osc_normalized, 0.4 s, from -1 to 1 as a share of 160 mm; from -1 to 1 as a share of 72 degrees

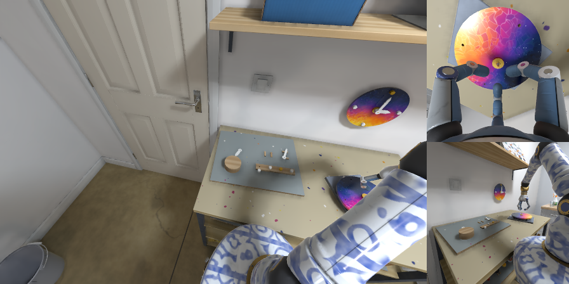R 437 -361 96, 0 0 -100, 95 30 0, 33, tips 0 -25 133, 21 12 133, -21 12 133. Base. Camera 16 171 686, 65 17 -74, 25 -97 0

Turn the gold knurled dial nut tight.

[-0.002, 0.001, -0.024, 0.002, -0.007, 0.225, 0.53, 0.000, 0.000, 0.000, 0.000, 0.000, 0.000, 0.000, 0.000, 0.000, 0.000, 0.000, 0.000]
